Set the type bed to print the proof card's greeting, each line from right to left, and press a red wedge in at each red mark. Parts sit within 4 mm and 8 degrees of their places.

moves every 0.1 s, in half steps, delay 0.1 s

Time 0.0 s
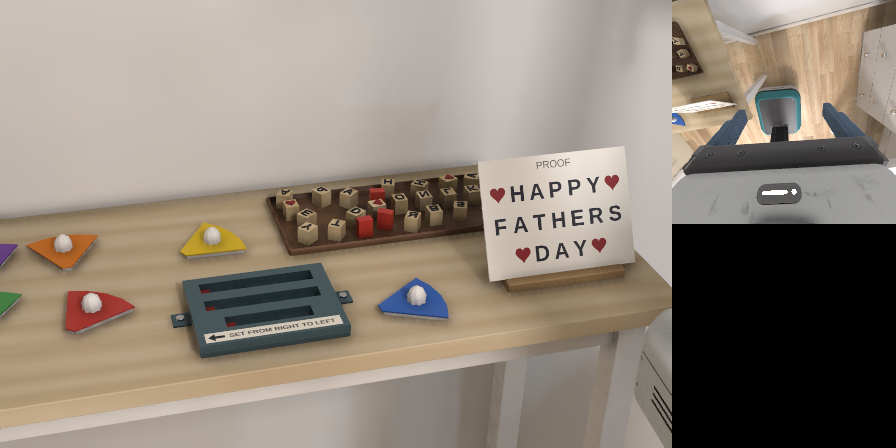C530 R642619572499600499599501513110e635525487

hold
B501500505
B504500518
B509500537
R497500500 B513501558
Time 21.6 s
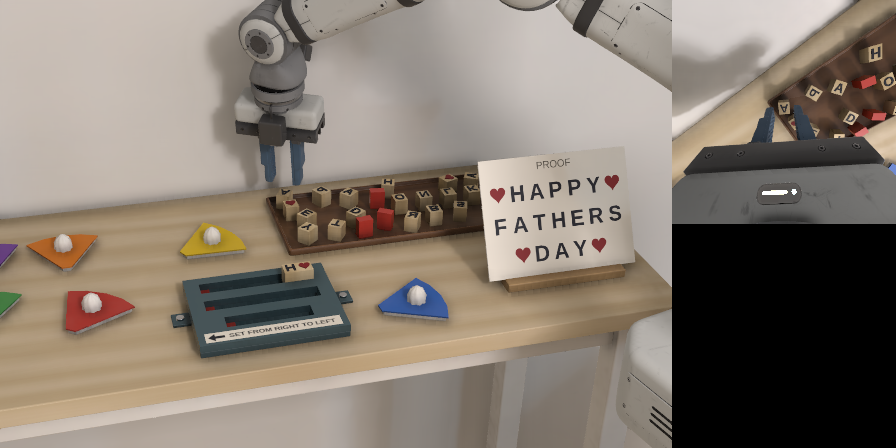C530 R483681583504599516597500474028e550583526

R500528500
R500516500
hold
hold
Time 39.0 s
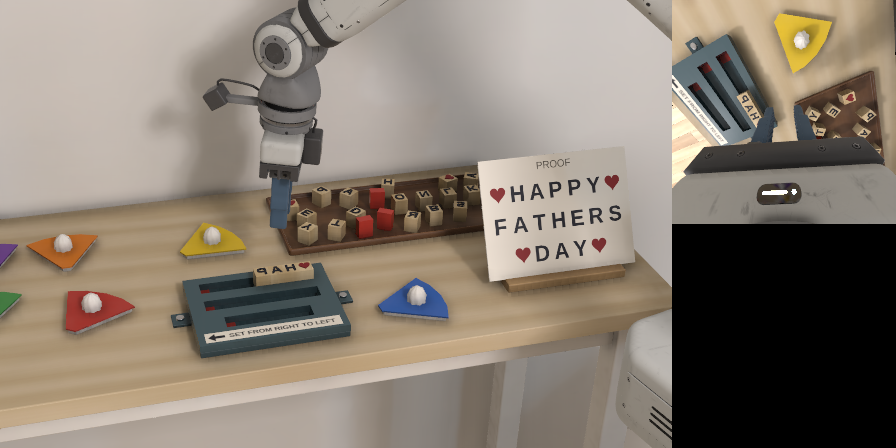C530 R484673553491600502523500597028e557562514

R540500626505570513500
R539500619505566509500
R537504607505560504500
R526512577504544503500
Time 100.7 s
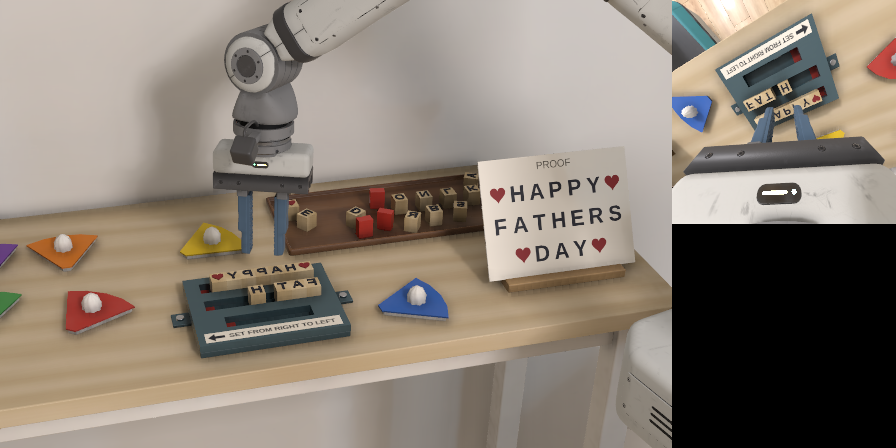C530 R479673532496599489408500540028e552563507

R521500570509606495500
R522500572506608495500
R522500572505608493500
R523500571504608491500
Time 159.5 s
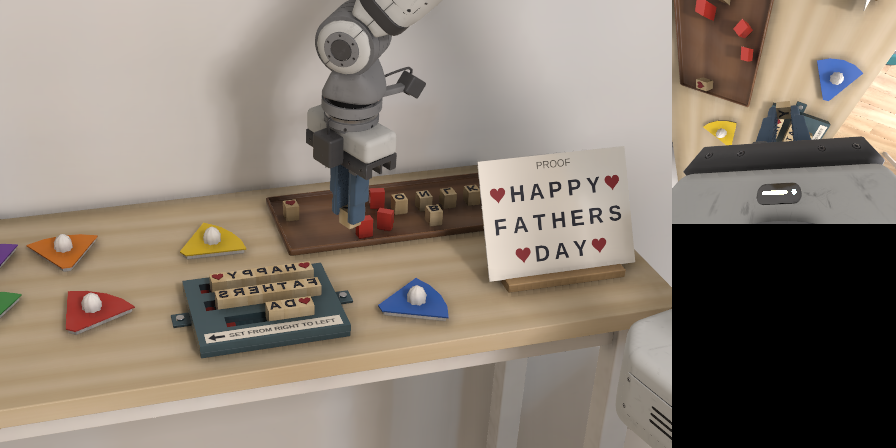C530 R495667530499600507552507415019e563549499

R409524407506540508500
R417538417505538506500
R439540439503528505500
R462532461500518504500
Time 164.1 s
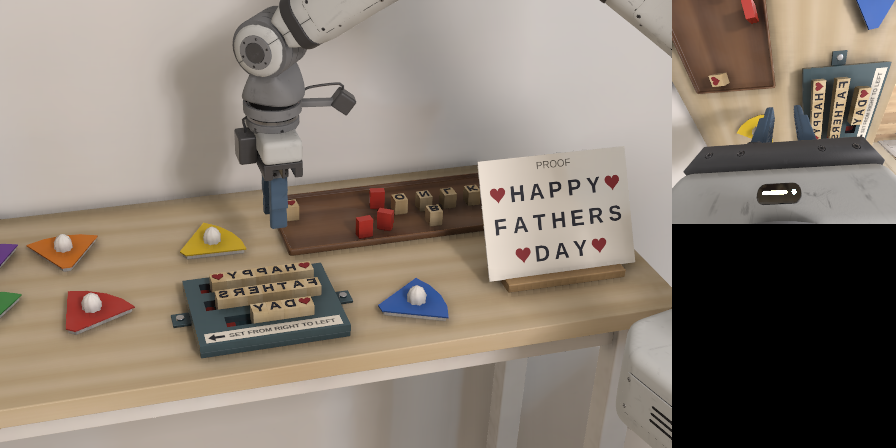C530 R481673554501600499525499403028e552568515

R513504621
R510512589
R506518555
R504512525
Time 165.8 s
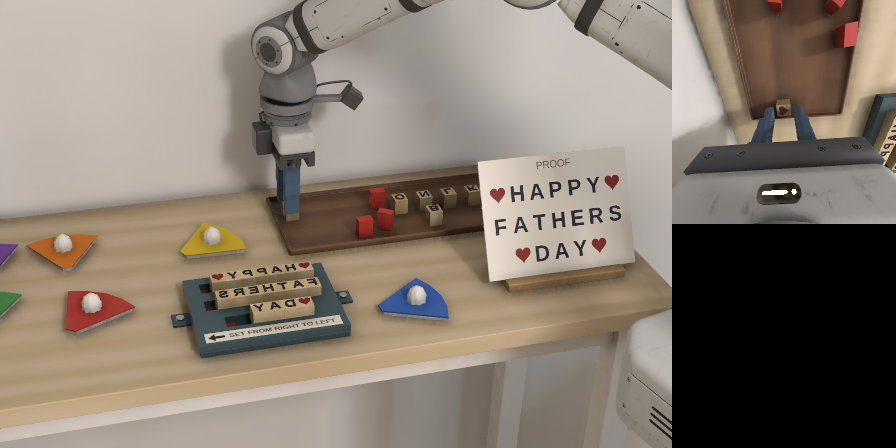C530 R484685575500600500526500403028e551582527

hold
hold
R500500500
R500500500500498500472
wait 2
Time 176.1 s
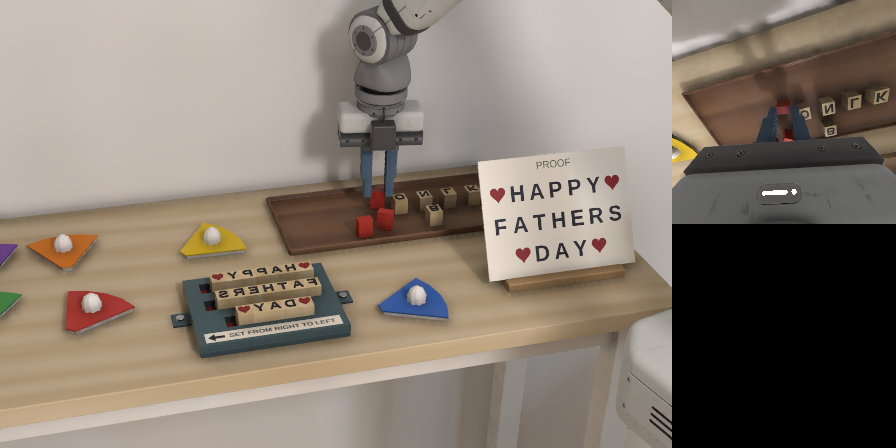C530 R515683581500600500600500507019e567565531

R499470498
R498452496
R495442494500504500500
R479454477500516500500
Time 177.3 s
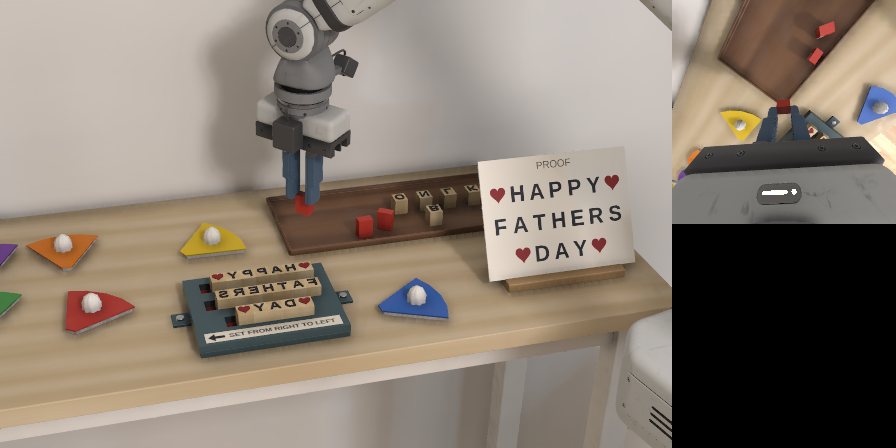C530 R482670547499600505573504432019e554563510

R411500411506566508500
R416500415507562510500
R424504422506554508500
R445512445504540507500
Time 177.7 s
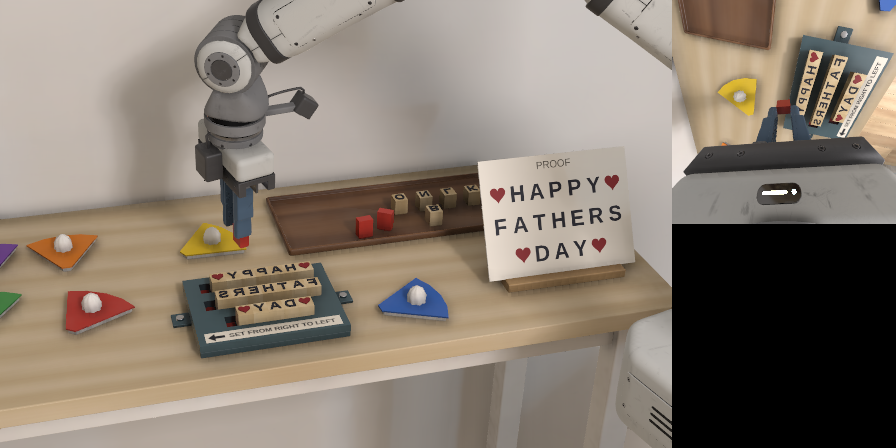C530 R463671529498599511535511407019e544570499

R467516467500526504500
R485510485499512503500
hold
hold
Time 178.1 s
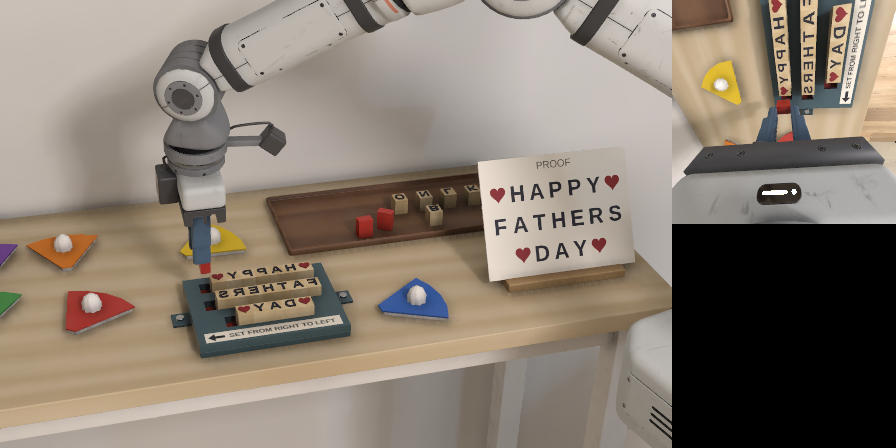C530 R459673525497599512524512404019e541574496

hold
hold
R498514501
R499526503
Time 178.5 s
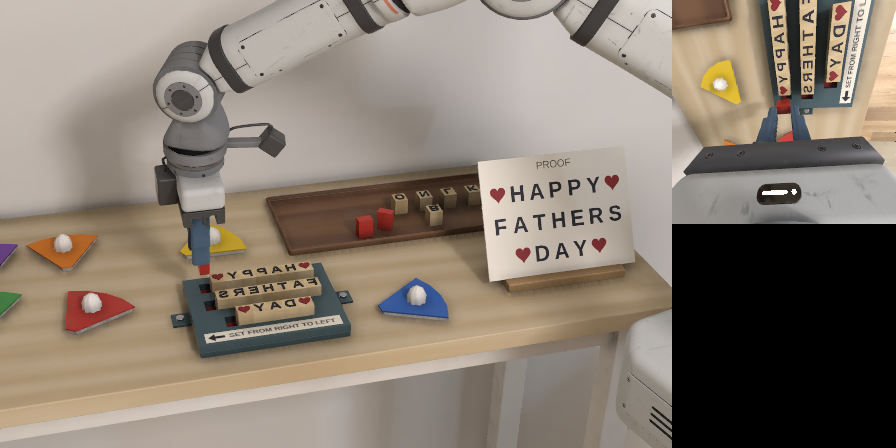C530 R459674525497599512524512404019e541574497

R501528502
R505522502
R504512500
R502506499
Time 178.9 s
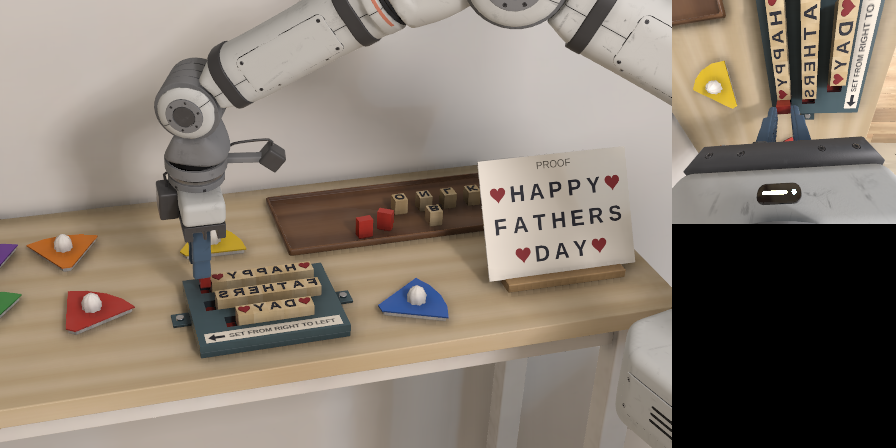C530 R459679525497599512524512404019e540576497

R501504497
R502502495497500499500
R501504497490500498500
R499508503485500497500
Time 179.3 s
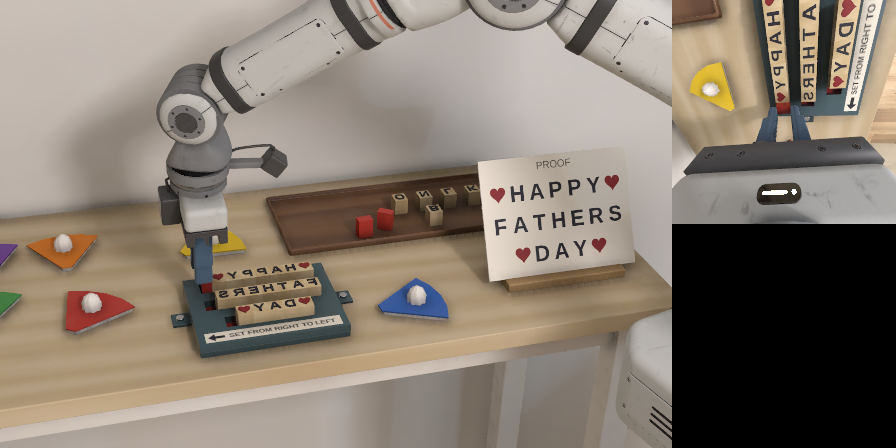C530 R459680524498599510524511403019e540577498

R497512504485500497500
R497512504487498497500
hold
R501502502497500499500
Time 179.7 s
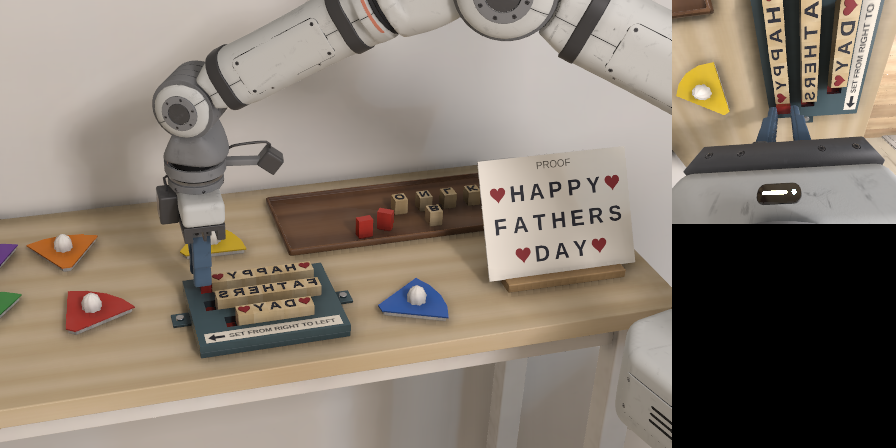C530 R459681525499600500525500403019e539581501

hold
hold
R500510500
R500518500
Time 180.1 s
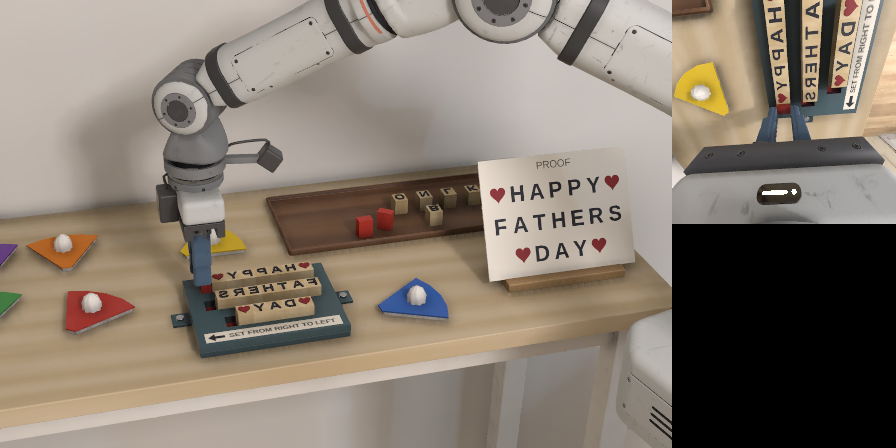C530 R459682525500600500524500403019e539581501

R500524500
R500526500
hold
hold
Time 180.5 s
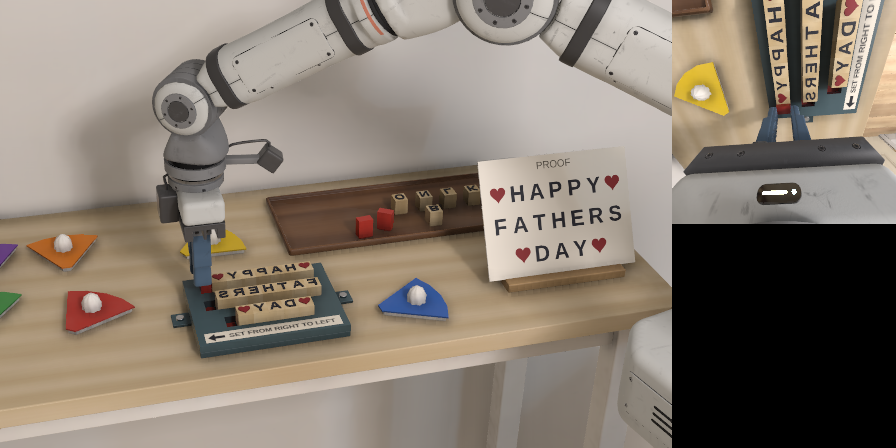C530 R459682525500600500524500403019e539582501

R500530500
R500536500
R501540502
R503540501
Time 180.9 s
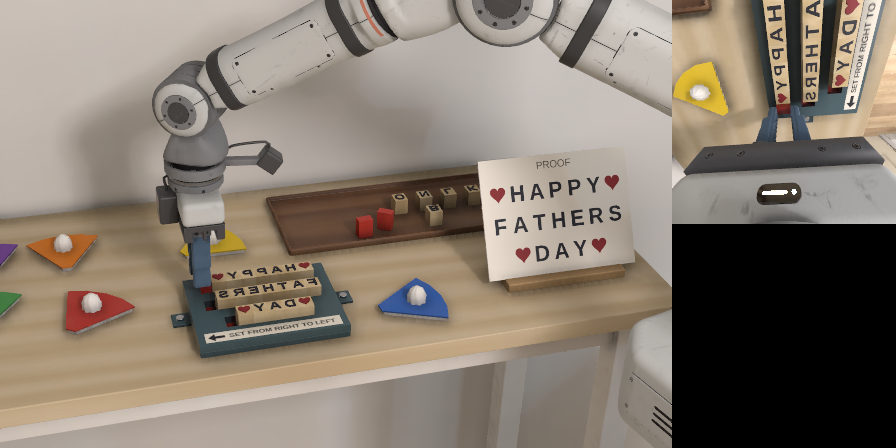C530 R459682525499600500524500403019e538582501

hold
hold
R503520501501500497500
R503508501
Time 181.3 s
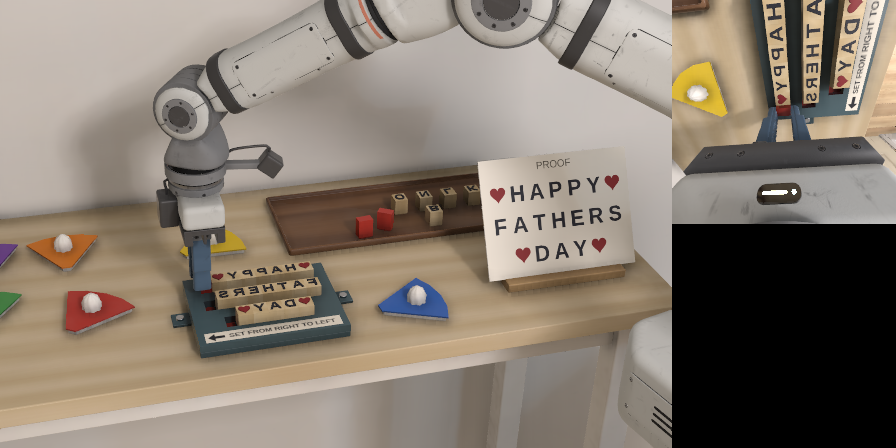C530 R459683525499600500525500403019e538582501

R503502501
R503496501
hold
hold
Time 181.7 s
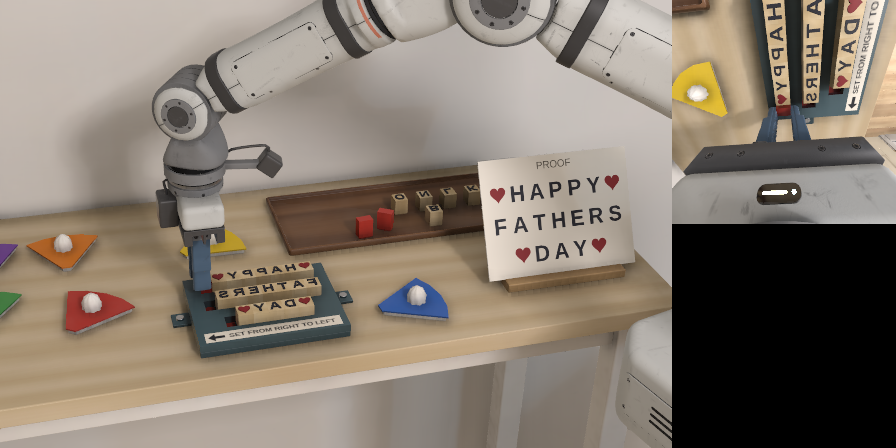C530 R459683525499600500524500403019e539582501

R500498500500500500500
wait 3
R500498500500500500510
R500498500500500500509
hold
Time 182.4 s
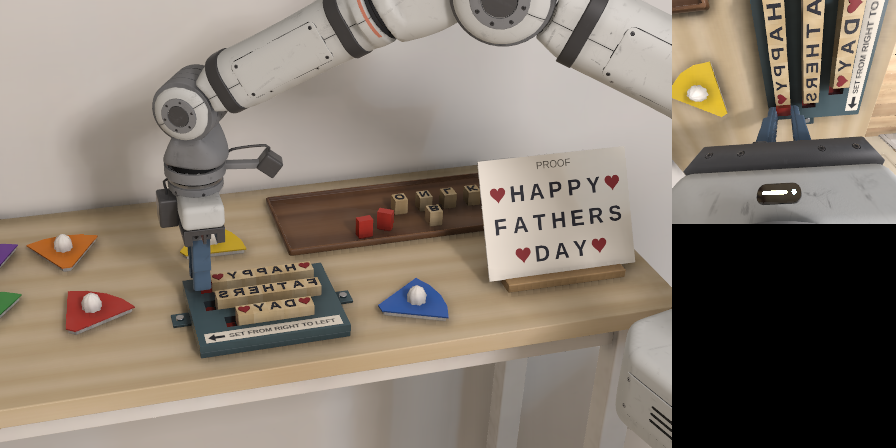C530 R459683525499600500524500403021e539582501

hold
hold
R502502499
hold
hold
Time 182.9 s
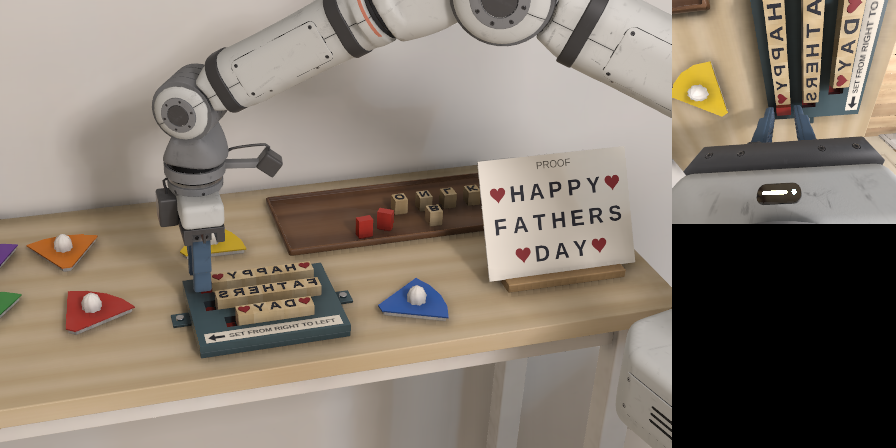C530 R459683525499600500524500403028e539582501

R500484500502500499500
R504466503502498499500
R516454510500486500500
R534456523499470498500
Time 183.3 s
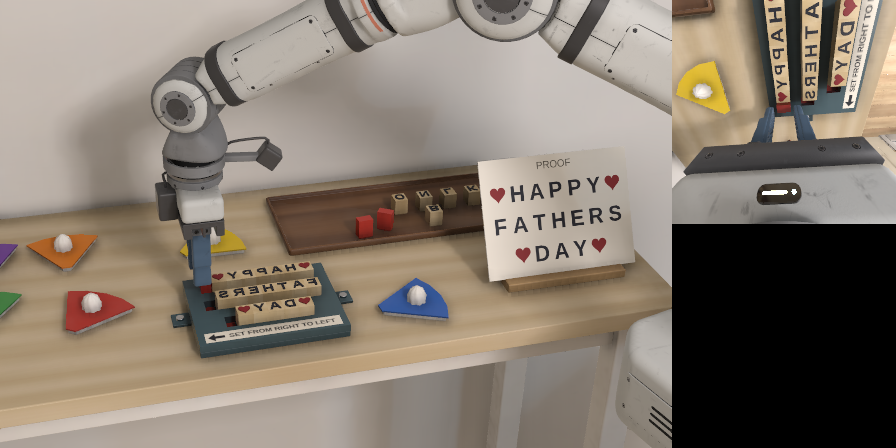C530 R460677526500600500529500404028e541578501

R559470544499446498500
R582488559500422500500
R598498568500408500500
R606500574502400499500
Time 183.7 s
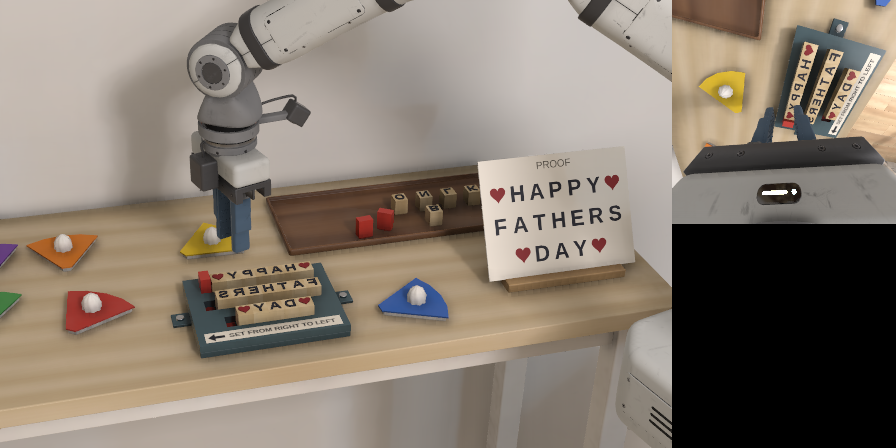C530 R477673538499600500573500432028e550566507

R608500575501398497500
R608500575501398497500
R602502571501402497500
R589506564501412497500
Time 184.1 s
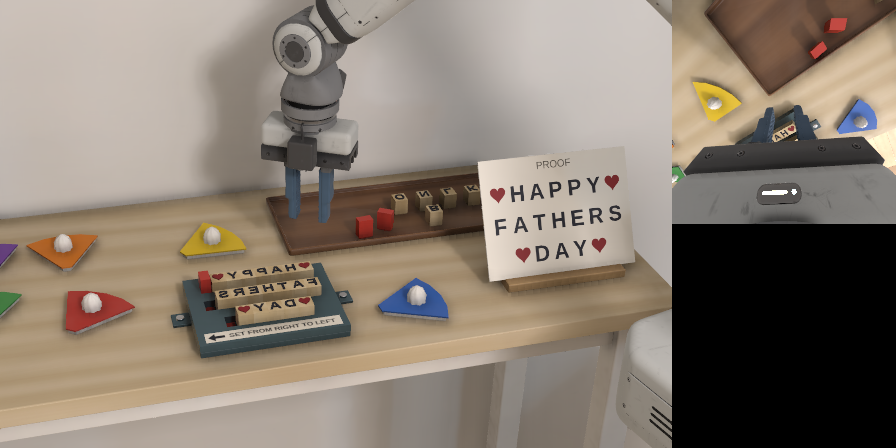C530 R500673554500600500600500500028e562557515

R564512546499436498500
R542516528500460500500
R518512513502482499500
R506504503502494499500
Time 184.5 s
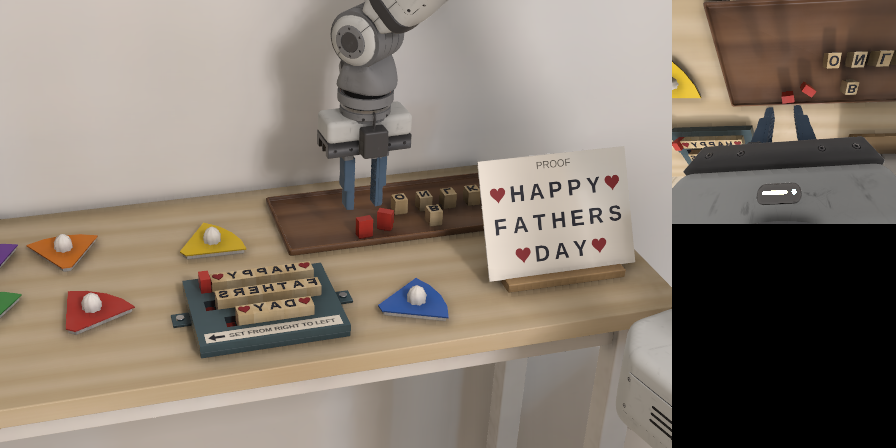C530 R510676561500600500594500534028e566555519

R500500500
hold
hold
hold
R500506500
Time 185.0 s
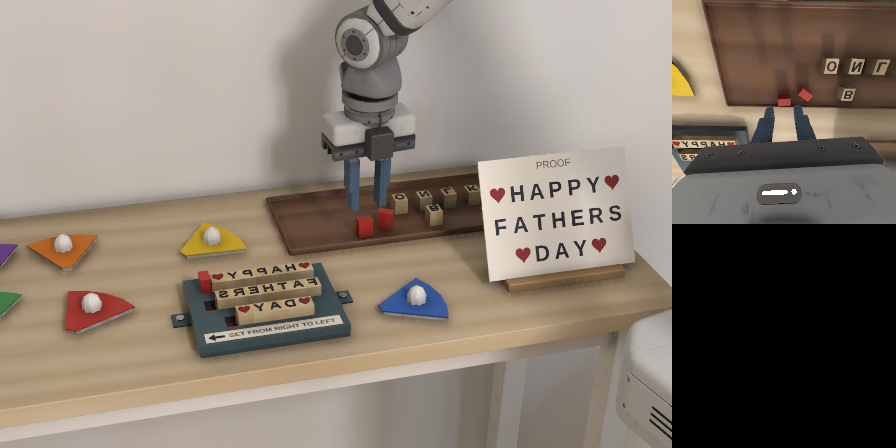C530 R510676561500600500594500534028e566555519

R502514499
R502524499
R500532500500502500500
R500532500
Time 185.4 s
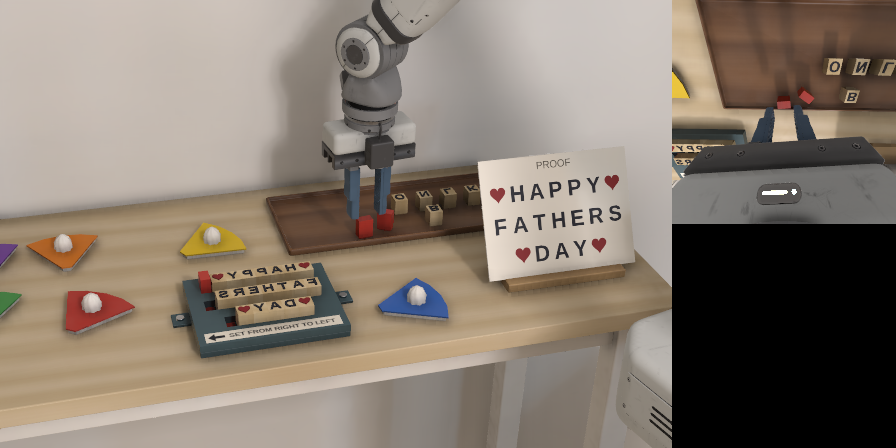C530 R510681561500600500594500534028e565558520

R500526500
R500514500
hold
hold
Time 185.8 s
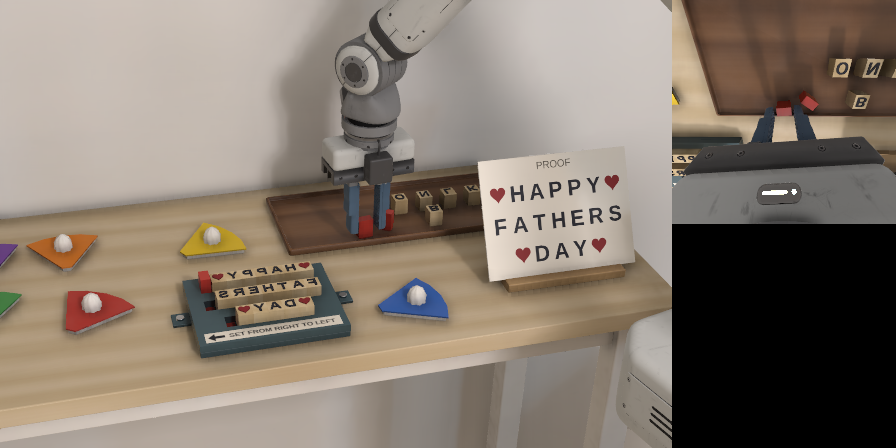C530 R510685561500600500594500533028e563560521

hold
R502500499500500500472
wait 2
R500498500
hold
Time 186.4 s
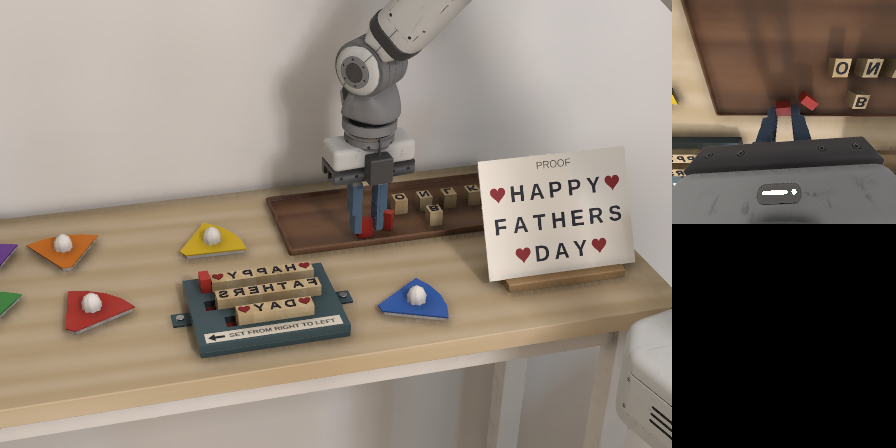C530 R510685561500600500594500533019e563560521

hold
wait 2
R500486500
R500468500
R499450498500502500500
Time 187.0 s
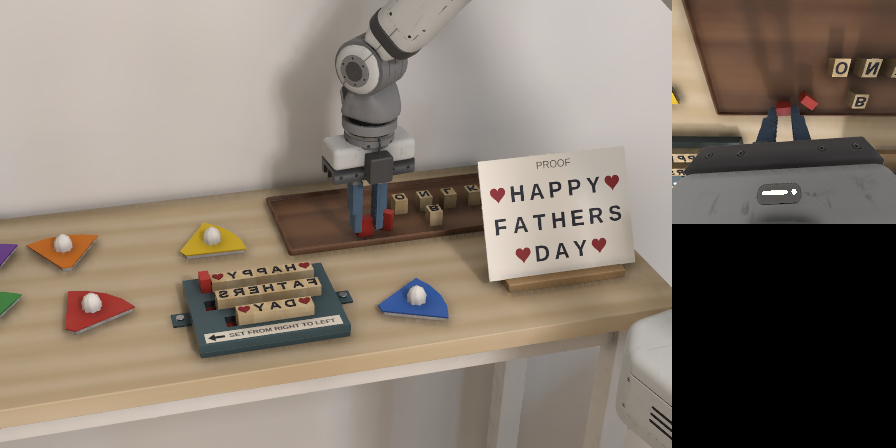C530 R510683561500600500594500533019e564558520

R494442492500506500500
R475456474500524500500
R453478457500544500500
R429494437501566502500
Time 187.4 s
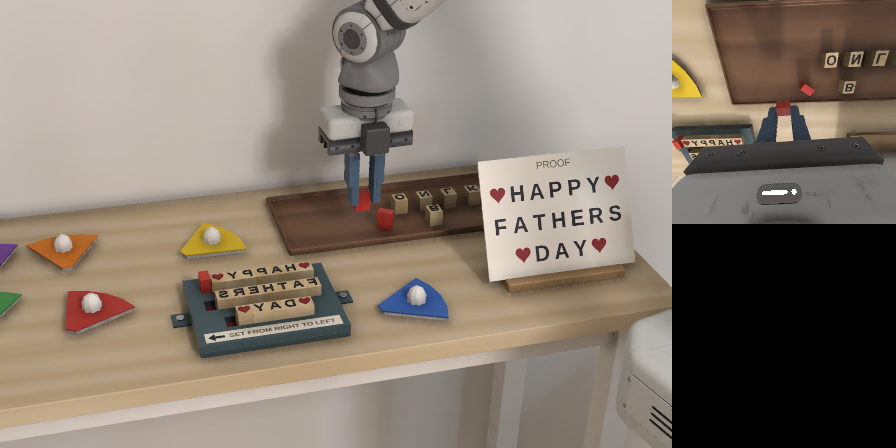C530 R505672556500600501599500516019e565554515

R414498421505582504500
R405498412507590505500
R402498411506594508500
R403500413505596509500
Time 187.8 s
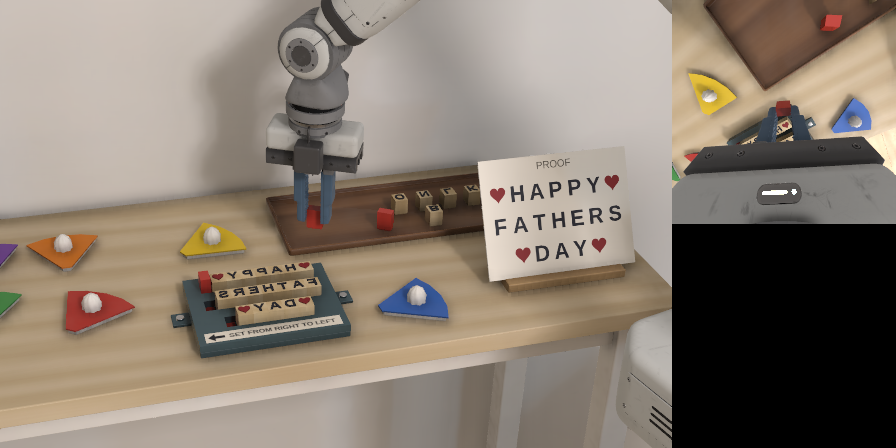C530 R487672540499600505592502461019e555559505

R405500412506594511500
R409502416506588511500
R418504425506580511500
R441510447503558510500
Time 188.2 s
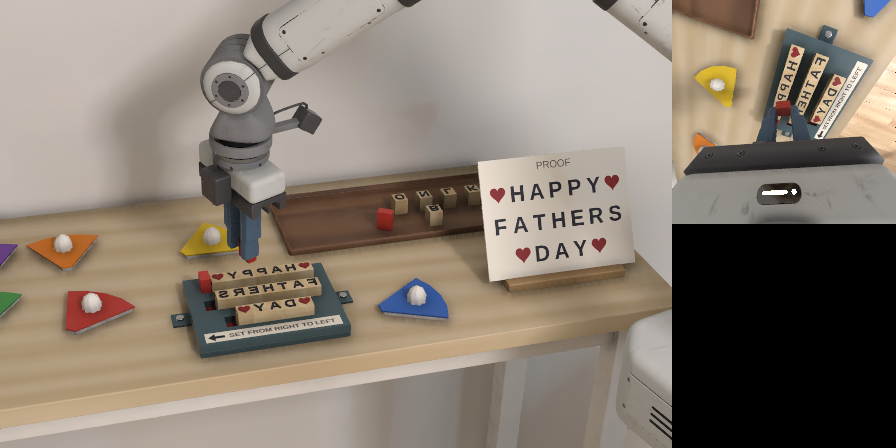C530 R467673522498599510547510412019e545567494

R465516466501536506500
R485510485499518503500
R495504496
hold
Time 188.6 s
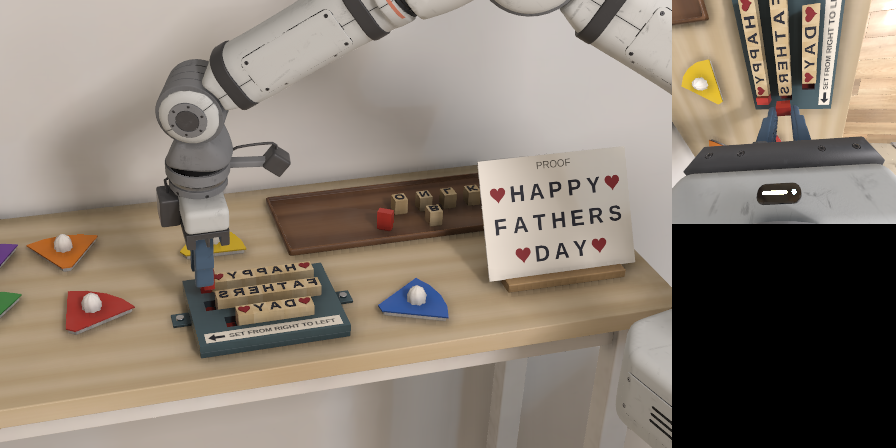C530 R460675515498599512524512404019e542571492

hold
hold
R501514502
R501528502
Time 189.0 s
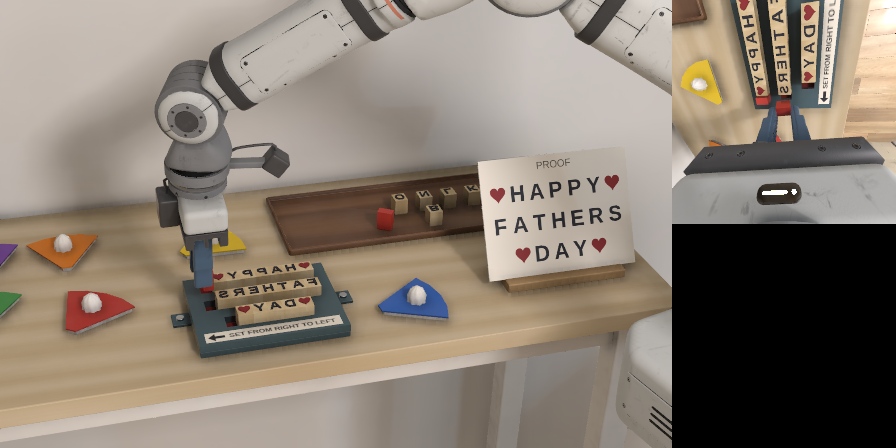C530 R460676516497599512524512404019e541572492

R501530502
R505522502
R504512500
R502506499
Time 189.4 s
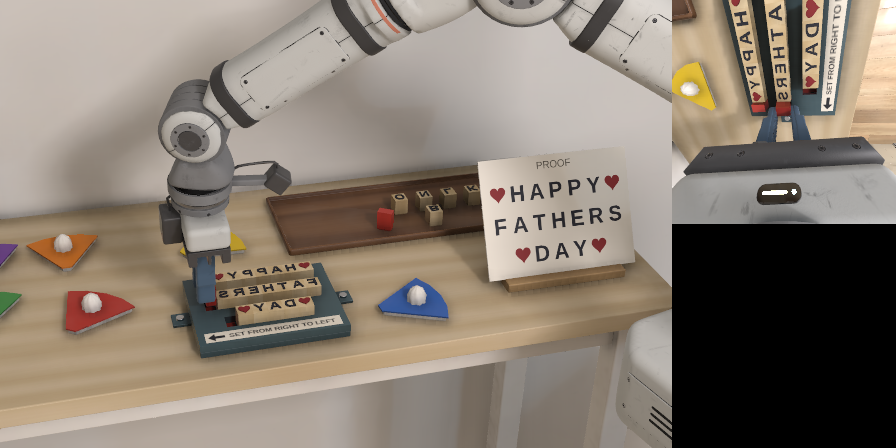C530 R461681516497599512524512404019e540574492

R500504496498500501500
R502502495
R501504497492500497500
R498508501485500497500
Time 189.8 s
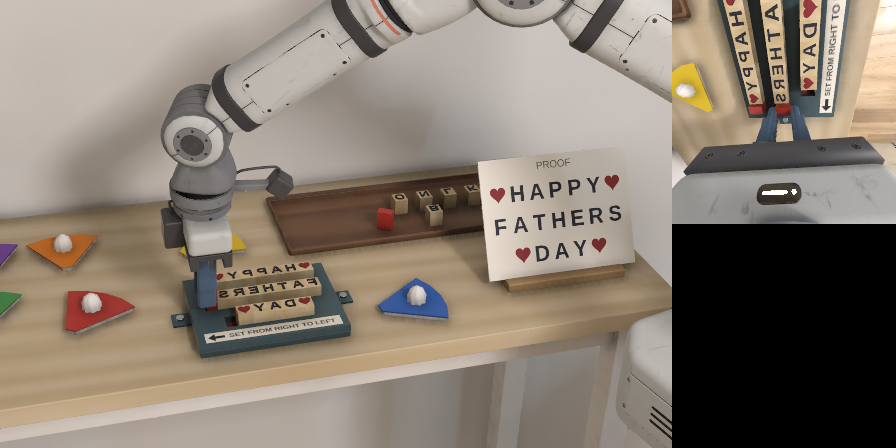C530 R461682515498600508524508403019e540575493

R497512504485500497500
R498512501487500497500
hold
R500500500497500499500
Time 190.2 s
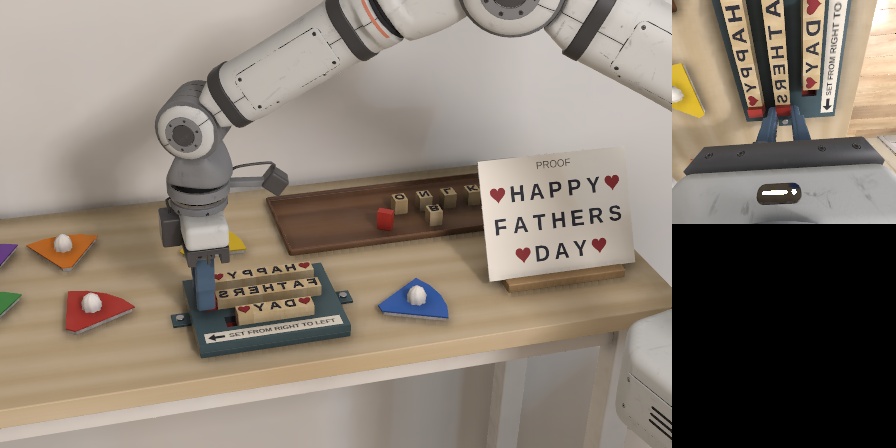C530 R461684516500600500524500403019e539578496

hold
hold
R500512500
R500524500
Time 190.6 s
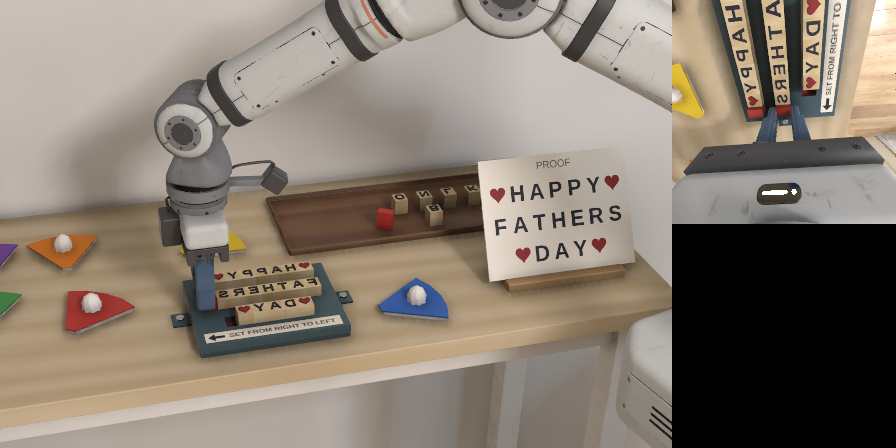C530 R461684516500600500524500403019e539578496

R500530500
R500536500
R500538500
R500542500
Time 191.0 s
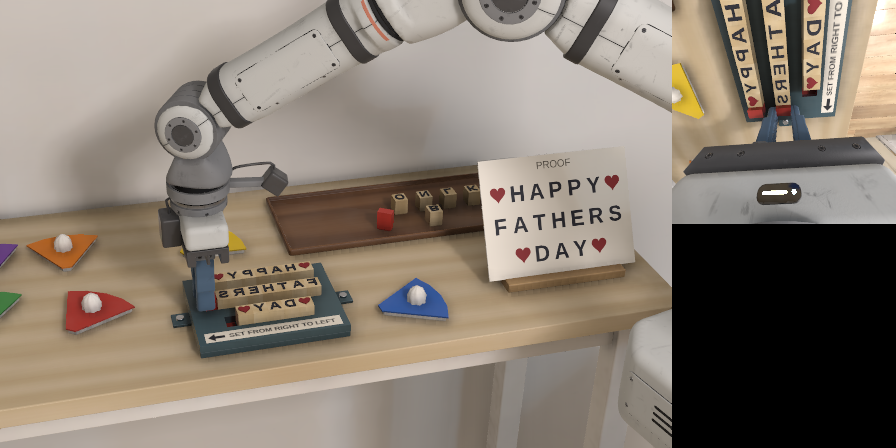C530 R461684516500600500524500403019e538579496

hold
hold
hold
R500526500
R500514500
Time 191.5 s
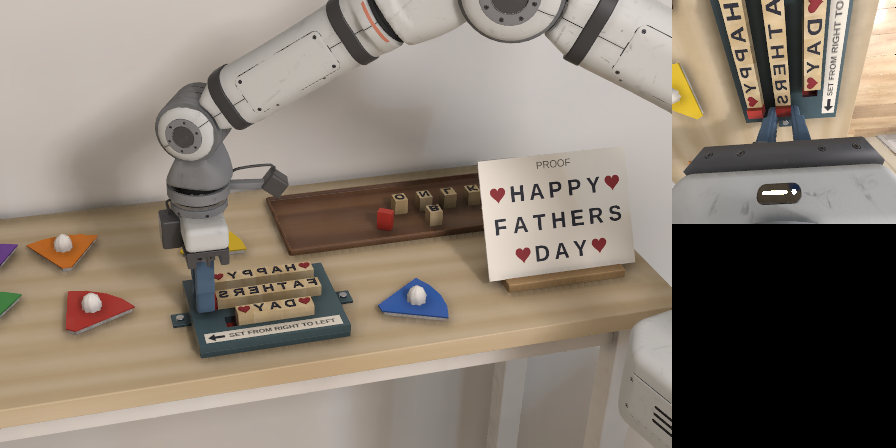C530 R460685516500600500524500403019e538579496

R500504500
R500496500
hold
hold
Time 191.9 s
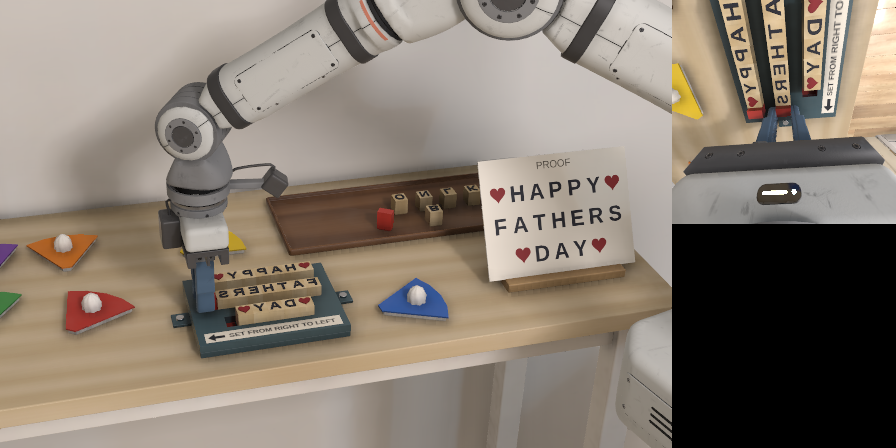C530 R460685516499600500524500403019e539578496

R500500500500500500500
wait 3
R500500500500500500510
R500500500500500500509
hold
hold
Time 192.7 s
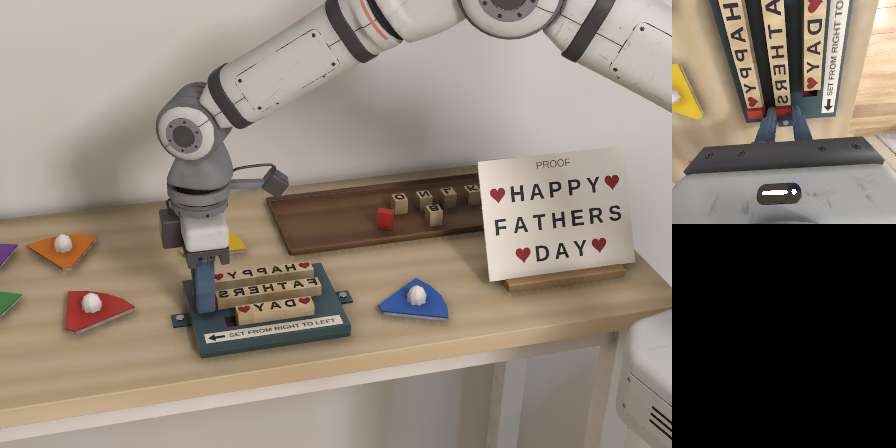C530 R460684516499600500524500403028e539578496

hold
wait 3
R502482499502500499500
R503464501
R511450508500496500500
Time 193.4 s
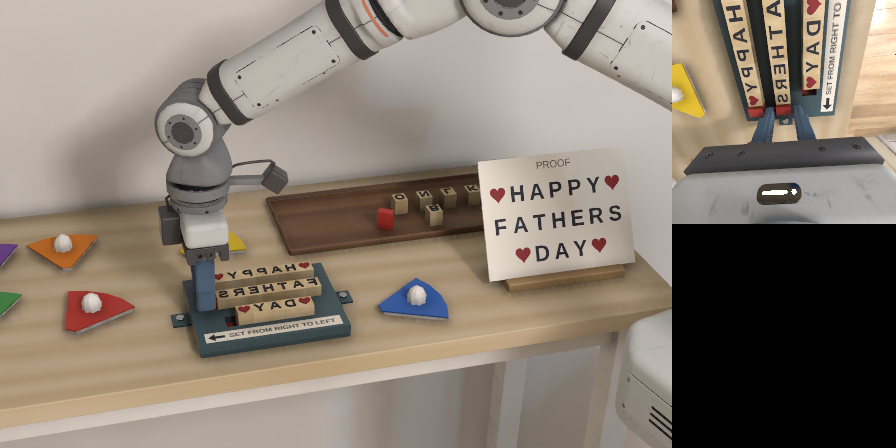C530 R461681516500600500524500403028e540576496

R522448520500490500500
R546464541499478498500
R571484563499466498500
R586496579500460500500
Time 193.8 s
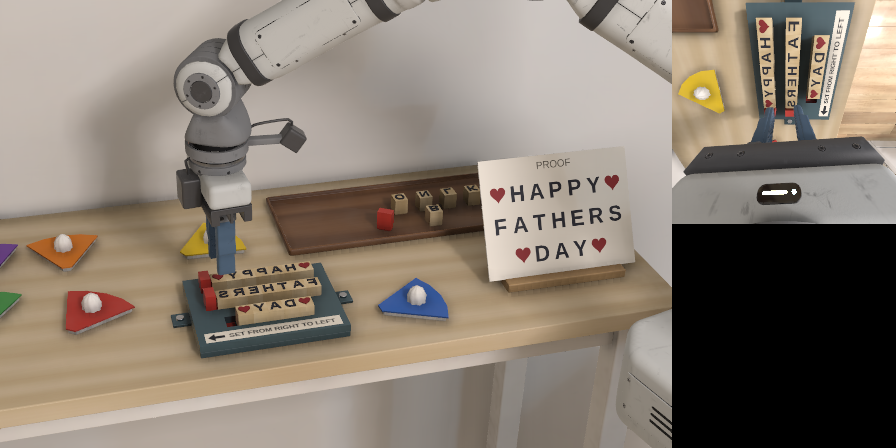C530 R470673524500600500539500408028e547567500

R594498586500456500500
R598500589502452499500
R601500590502452499500
R601500590501452497500
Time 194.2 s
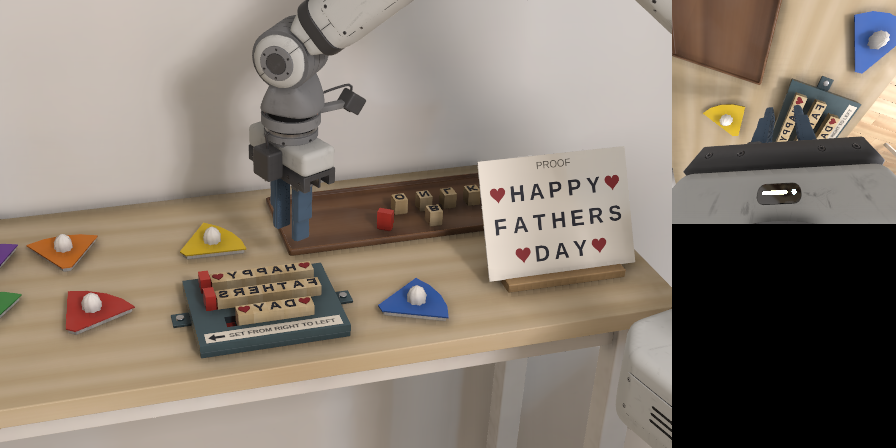C530 R491673543499600500568501427028e558558509

R598500589499454498500
R592502583500456500500
R583504574502460499500
R562512554501470497500
